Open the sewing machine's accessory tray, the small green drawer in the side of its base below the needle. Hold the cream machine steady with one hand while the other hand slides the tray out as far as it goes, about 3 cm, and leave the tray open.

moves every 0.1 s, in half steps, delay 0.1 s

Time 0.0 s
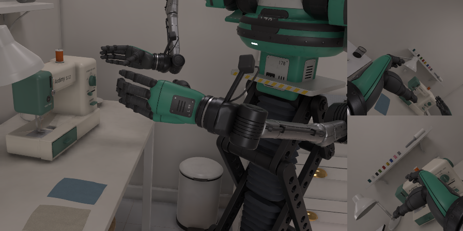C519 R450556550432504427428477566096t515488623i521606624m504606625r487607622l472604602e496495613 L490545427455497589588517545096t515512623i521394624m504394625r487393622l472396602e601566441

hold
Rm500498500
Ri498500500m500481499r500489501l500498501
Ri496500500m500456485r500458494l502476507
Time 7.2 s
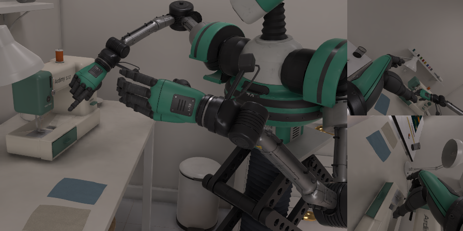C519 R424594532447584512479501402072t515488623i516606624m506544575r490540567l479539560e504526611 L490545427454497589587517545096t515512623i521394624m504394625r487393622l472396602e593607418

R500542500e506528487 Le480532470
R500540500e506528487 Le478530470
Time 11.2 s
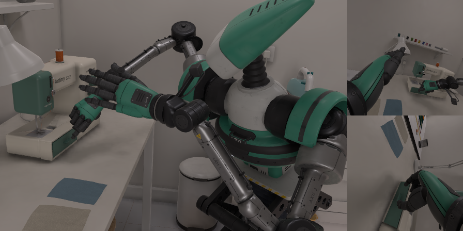C519 R422619533447584512478499402037t515511624i515582625m506544574r490540566l479539560e506544604 L468566466460542582585550516028t555396575i526360601m505347602r482356597l460377585e561620408

R495508503 L452542577467504510500i500499499e458476512
R497508503 L451540575467504512500i500499499e460452493
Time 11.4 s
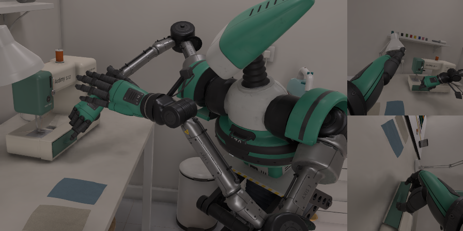C519 R422620533447584512478499402040t515509624i515584625m506544574r490540566l479539560e506544604 L463572474461550577583555507027t555396575i526361602m505347602r482356597l460377585e557617410

R497508501 L450540572465504512500i501496495e457440490
R497510501 L447540567465504510500e451450509
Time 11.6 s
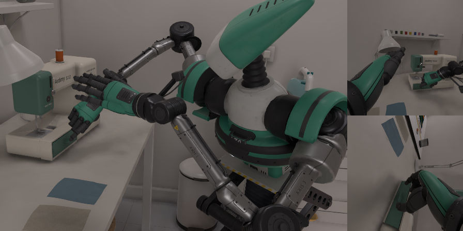C519 R421621533447584512478499402040t515509624i515584625m506544574r490540566l479539560e505544604 L457576482460558571581559498028t555396575i526360601m505347602r482356597l460377585e552611408

R497510503 L445538566465504510500
R497508503 L441536565465504510500
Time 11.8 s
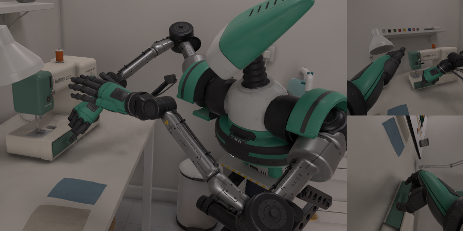C519 R421622533447584512478500402040t515509624i515584625m506544574r490540566l479539560e505544604 L452581489459565564579560489028t555396575i526360601m505347602r482356597l460377585e546607411

R496508501 L437534564465504510500i500497496
R496508501 L436532561467506510500e446448544
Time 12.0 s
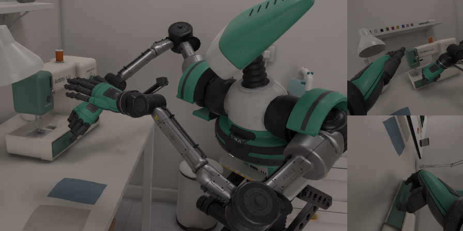C519 R421623533447584512478499402040t515509624i515584625m506544574r490540566l479539560e504545604 L445585495458571556577561480028t555396575i527360601m505347602r482356597l460377585e540603416

R497508501 L432530560467506510500e448422538
R497508501 L430528553467504510500e452404539
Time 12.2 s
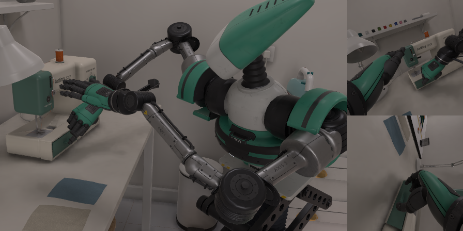C519 R420624533447584512478499402040t515509624i515584625m506544574r490540566l479539560e503545604 L439588502457576548574561470028t555396575i526360601m505347602r482356597l460377585e535596420

R497508501 L435522546472502510500e458406545
R497506501 L445516535476502509500e468426547
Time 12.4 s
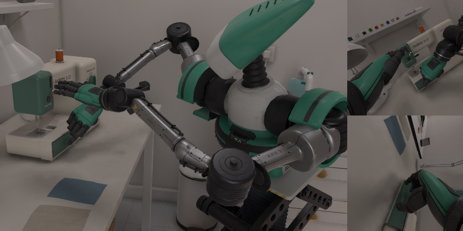C519 R420625533447584512478499402040t515509624i515584625m506544574r490540566l479539560e502545604 L431592507455580539571559462028t555396575i526360601m505347602r482356597l460377585e530585425

R499504502 L461510523486502506500e478452537
L477502512492500504500e488472524
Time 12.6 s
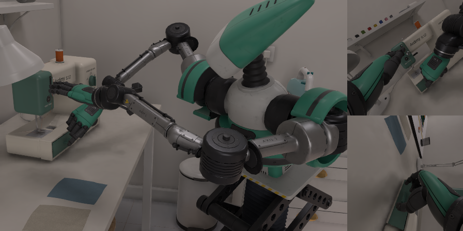C519 R419625534447584512478499402040t515509624i515584625m506544574r490540566l479539560e502546604 L426593510453582533569557456028t555396575i526360601m505347602r482356597l460377585e528580429

L491498503
hold
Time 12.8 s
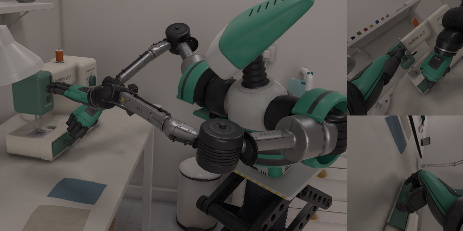C519 R419626534447584512478499402040t515509624i515584625m506544574r490540566l479539560e502545604 L424594511452582531569557455028t555396575i526360601m505347602r482356597l460377585e527578431

R500500500 L500500500
hold
